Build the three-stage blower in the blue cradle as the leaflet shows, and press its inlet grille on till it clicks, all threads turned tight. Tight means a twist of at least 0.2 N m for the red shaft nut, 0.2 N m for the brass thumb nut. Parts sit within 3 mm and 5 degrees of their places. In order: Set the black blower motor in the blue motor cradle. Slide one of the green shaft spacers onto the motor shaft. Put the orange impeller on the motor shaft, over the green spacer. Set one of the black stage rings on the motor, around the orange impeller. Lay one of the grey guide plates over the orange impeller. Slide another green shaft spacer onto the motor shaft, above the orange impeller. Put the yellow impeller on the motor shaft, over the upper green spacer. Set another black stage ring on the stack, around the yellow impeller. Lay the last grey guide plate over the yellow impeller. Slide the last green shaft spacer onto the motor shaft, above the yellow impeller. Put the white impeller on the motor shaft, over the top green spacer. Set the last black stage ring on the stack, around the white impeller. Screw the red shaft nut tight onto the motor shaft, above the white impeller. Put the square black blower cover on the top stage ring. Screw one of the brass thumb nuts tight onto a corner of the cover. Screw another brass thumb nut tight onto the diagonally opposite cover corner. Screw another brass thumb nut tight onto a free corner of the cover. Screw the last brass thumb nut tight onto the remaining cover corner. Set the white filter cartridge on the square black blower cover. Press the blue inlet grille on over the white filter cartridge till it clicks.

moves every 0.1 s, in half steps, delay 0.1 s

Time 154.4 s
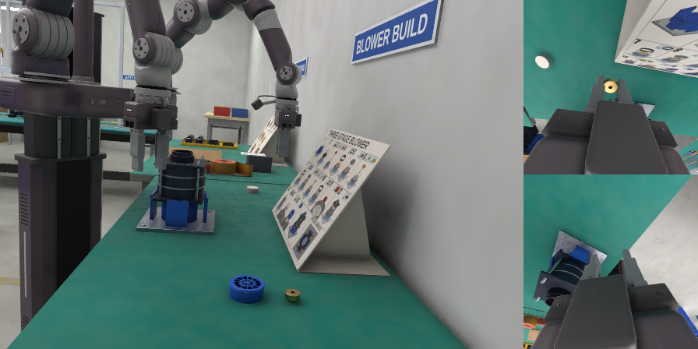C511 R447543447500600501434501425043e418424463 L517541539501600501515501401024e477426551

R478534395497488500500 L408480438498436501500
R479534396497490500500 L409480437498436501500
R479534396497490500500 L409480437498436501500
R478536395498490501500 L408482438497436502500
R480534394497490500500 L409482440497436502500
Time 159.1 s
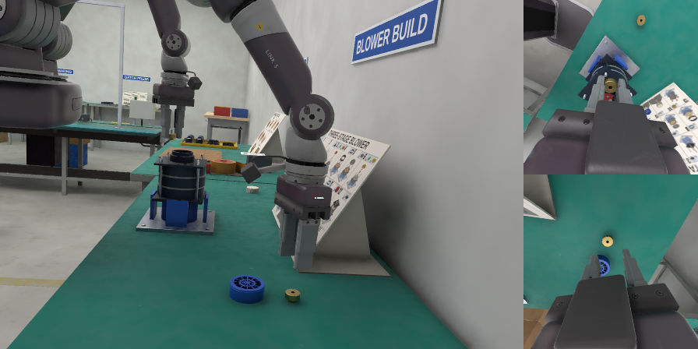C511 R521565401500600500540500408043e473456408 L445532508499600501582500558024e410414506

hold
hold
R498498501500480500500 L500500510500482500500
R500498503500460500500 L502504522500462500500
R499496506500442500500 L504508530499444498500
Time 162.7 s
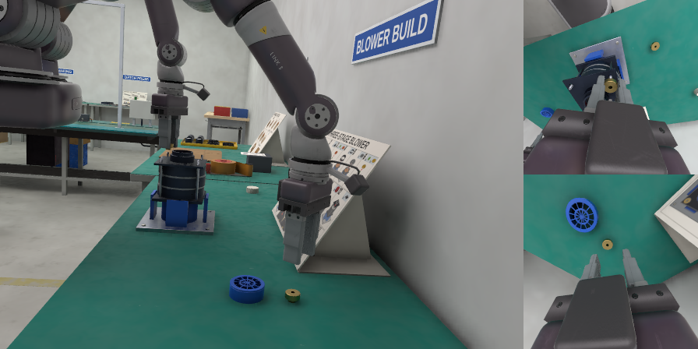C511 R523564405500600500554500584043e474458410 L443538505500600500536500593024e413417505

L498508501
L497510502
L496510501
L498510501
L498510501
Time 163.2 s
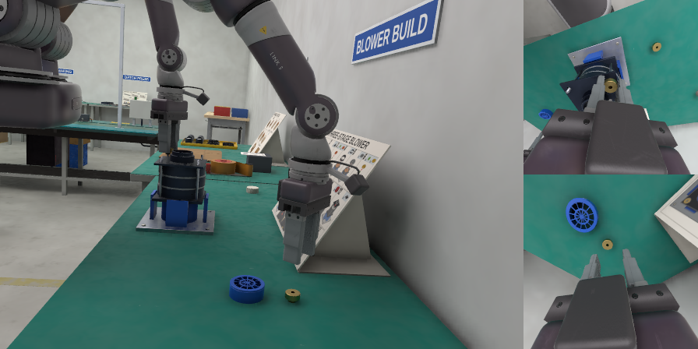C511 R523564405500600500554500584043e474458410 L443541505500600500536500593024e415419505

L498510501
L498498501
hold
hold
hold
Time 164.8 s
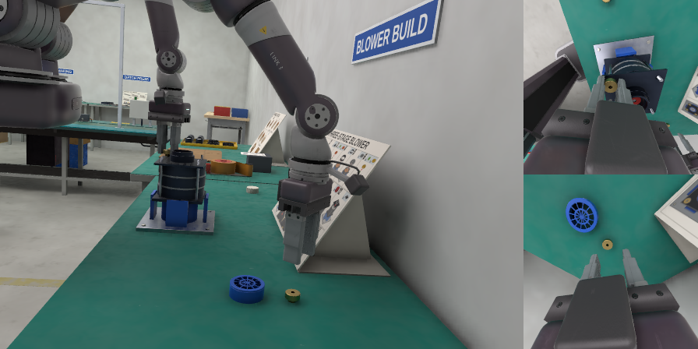C511 R523564405500600500554500584043e474458410 L443542505500600500594500466023e416420505

L498500501500616500500
L498500501503616500500
L498500501502616499500
L498500501500614500500
L498500501500614500500
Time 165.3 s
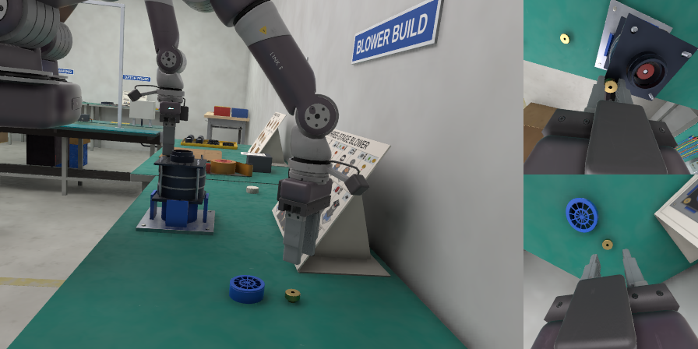C511 R523564405500600500554500584043e474458410 L443542505500600500513500401023e416420505

L498500501502616499500
L498500501502616499500
L498500501503618500500
L498502501503616500500
L498502501502616499500
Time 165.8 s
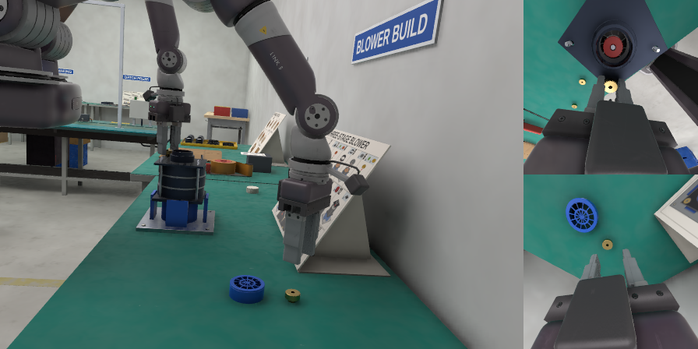C511 R523564405500600500554500584043e474458410 L443542505500600500418500443023e416420505

L498502501500616500500
L498502501500616500500
L498502501500614500500
L498502501500616500500
L498502501500614500500
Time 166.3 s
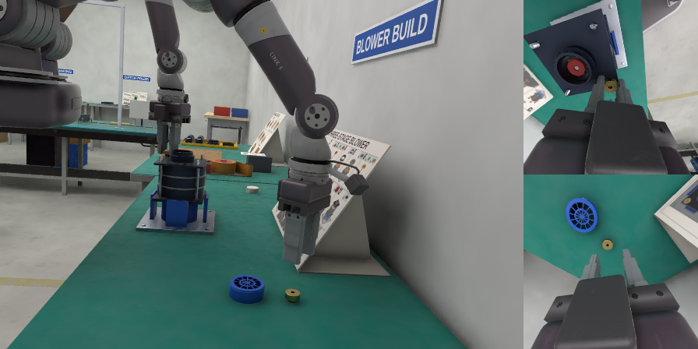C511 R523564405500600500554500584043e474458410 L443542505500600500411500546023e416421505

L498502501502616499500
L498502501502608499500
L498502501500568500500
hold
L498500501500504500500
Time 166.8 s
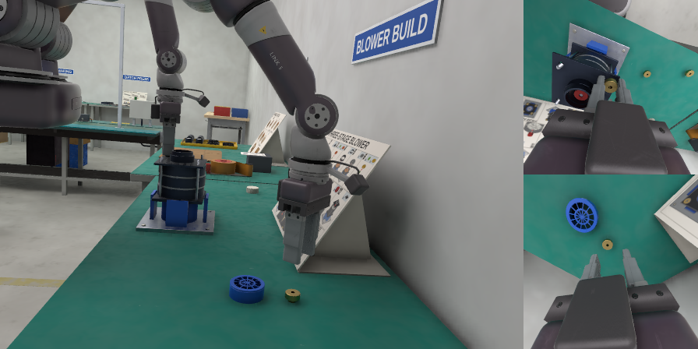C511 R523564405500600500554500584043e474458410 L443542505500600500475500597023e416421504

hold
L498502501500492500510
L498500501500450500508
L498500501500404500500
L497498502499384498500
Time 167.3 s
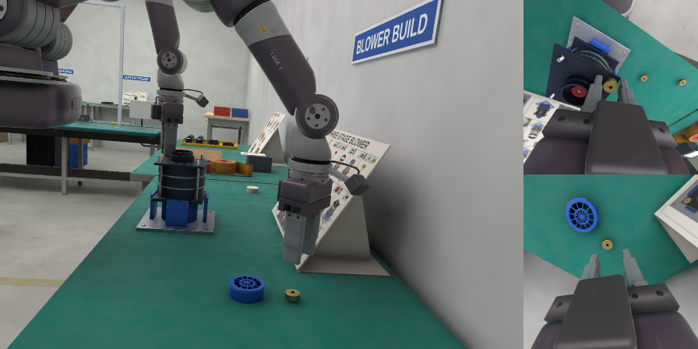C511 R523564405500600500554500584043e474458410 L444543505500600500453500588031e416421504

L496498501499380498500
Re500504500 L496498501500382500500e508498501
L498498501500382500500
L498500501500382500500
L498500501500380500500
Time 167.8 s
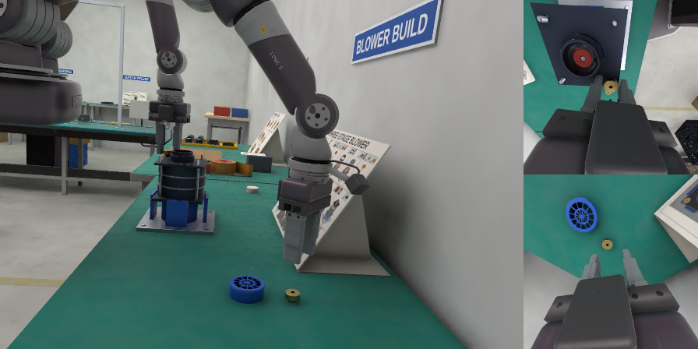C511 R523564405500600500554500584043e473458410 L444543505500600500400500496031e416420505

L496498501499380498500
L496498501499380498500
L496498501500380500500
L498498501498380501500
L498498501499380498500
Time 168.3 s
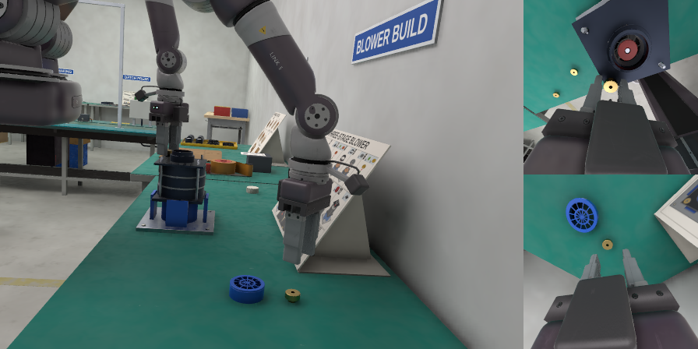C511 R523564405500600500554500584043e473458410 L443543505500600501460501408031e416420504

L498500501499382498500
L497500500499382498500
L497498500500382500500
L498498501500380500500
L498498501499382498500
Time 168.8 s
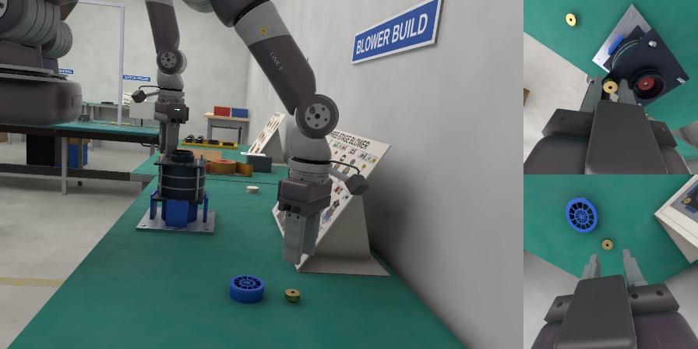C511 R523564405500600500554500584043e473458410 L443543505500600501565501424031e416420504

L497498502499382498500
L496498501499380498500
L497498500499382498500
L497500500499382498500
L498500501500382500500
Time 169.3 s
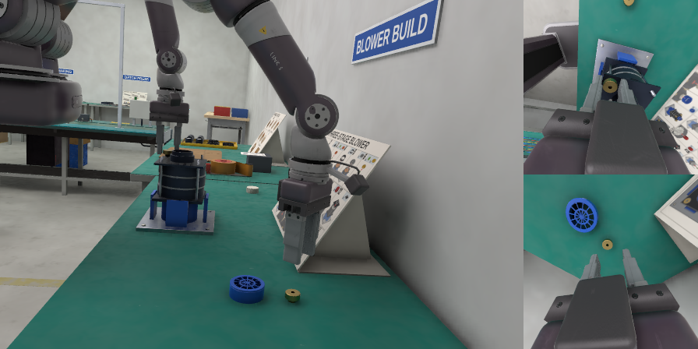C511 R523564405500600500554500584043e473458410 L443542505500600500597500526031e416420504

L497498502500380500500
L497498502499382498500
L497498500499392498500
L497498500500432500500
L497498500500474500500
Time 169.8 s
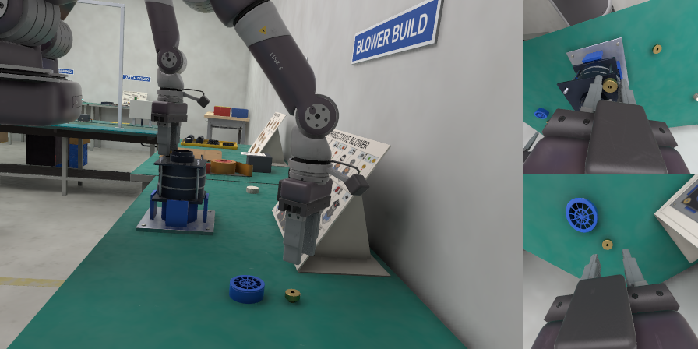C511 R523564405500600500554500584043e473458410 L443542505500600500526500596031e415421505

hold
L497500502
L497500502500508500469
L498500501500550500500
L497498500500596500500
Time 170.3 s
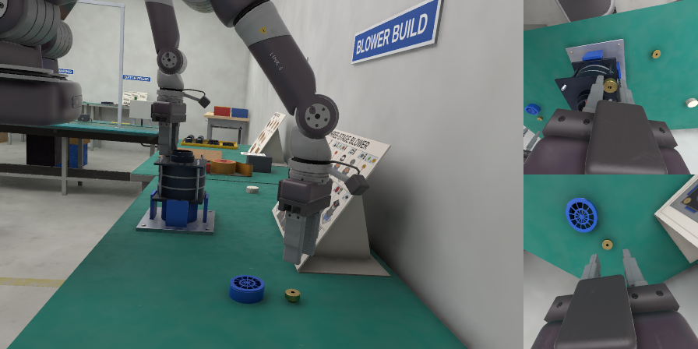C511 R523564405500600500554500584043e473458410 L443543505500600500528500596024e415421505

L498498501500616500500
L498498501500618500500
L498498501500618500500
L498498501500620500500
L498498501500620500500
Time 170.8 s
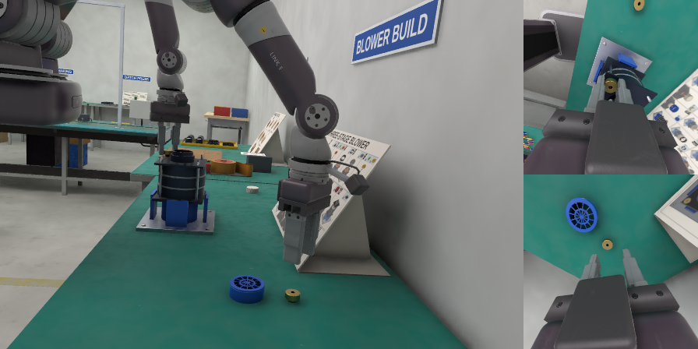C511 R523564405500600500554500584043e473458410 L443543505500600500598500520023e415421505

L500498503500618500500
L500498503500618500500
L500498503502618499500
L500498503502618499500
L500498503500620500500
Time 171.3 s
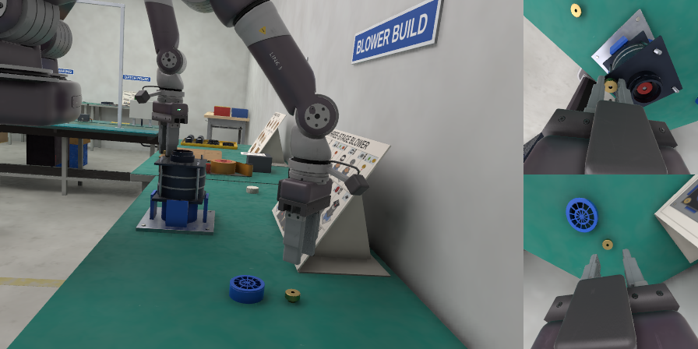C511 R523564405500600500554500584043e473458410 L443543505500600500562500421023e415421505

L500498503500620500500
L498498501502618499500
L498498501502618499500
L498498501502620499500
L498498501502620499500
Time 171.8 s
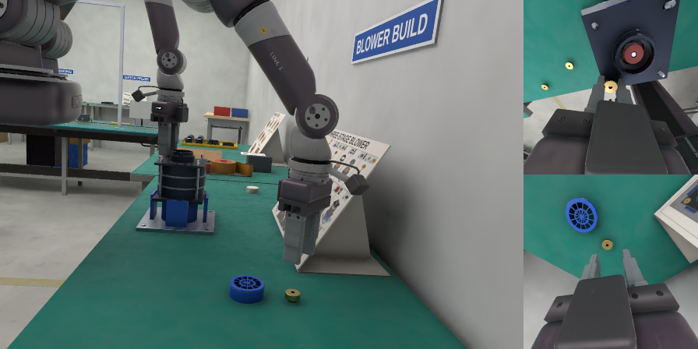C511 R523564405500600500554500584043e473458410 L443543505500600500455500411023e415421505

L498498501502618499500
L498498501502620499500
L498498501502620499500
L498498501502618499500
L498500501502616499500
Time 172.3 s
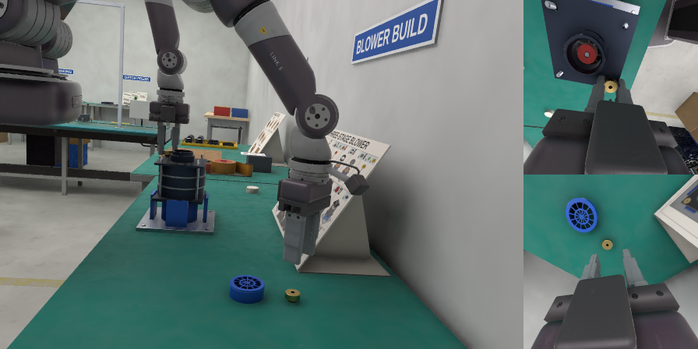C511 R523564405500600500554500584043e473458410 L443543505500600500400500501023e415421505

L498500501502618499500
L498500501500620500500
L498500501500618500500
L498500501500610500500
L498500501500570500500
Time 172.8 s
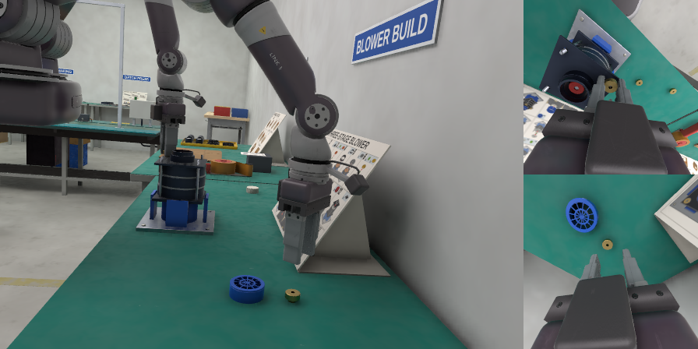C511 R523564405500600500554500584043e473458410 L443543505500600500457500590023e415421505

L498500501500524500500
hold
hold
L498498501500450500510
L498498501500400500508
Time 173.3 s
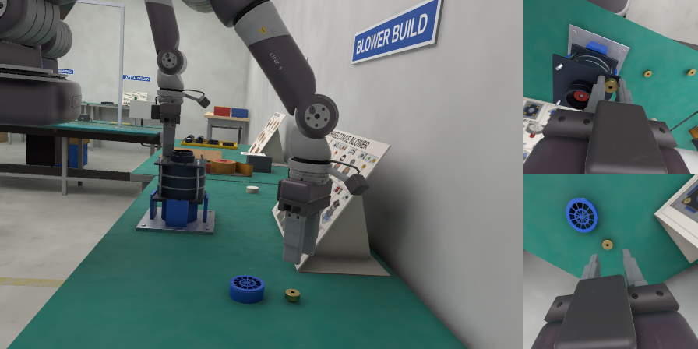C511 R523564405500600500554500584043e473458410 L443543505500600500472500596023e415421505

L498500501500382500500
L496500501500380500500
L496498501500380500500
L496498501500380500500
L497498502500382500500
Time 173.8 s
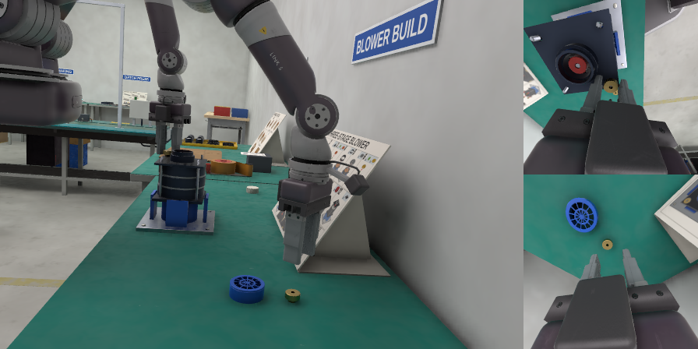C511 R523564405500600500554500584043e473458410 L443543505500600500402500518031e415421505

L498498501500380500500
L498500501500382500500
L497500500500380500500
L496498501499380498500
L496498501499380498500
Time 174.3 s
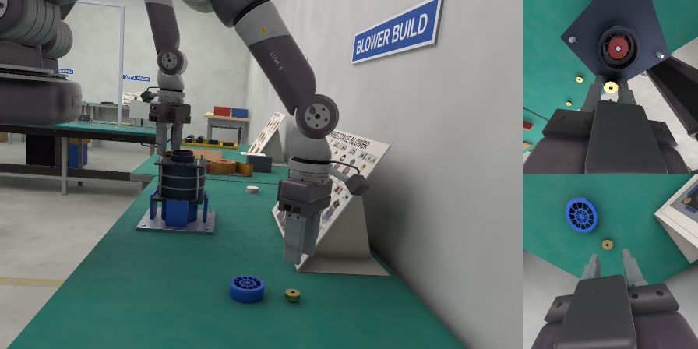C511 R523564405500600500554500584043e473458410 L444543505500600500441500419031e415421505

L497498502500382500500
L498500501500382500500
L497500500499382498500
L497498500499380498500
L498498501498382501500
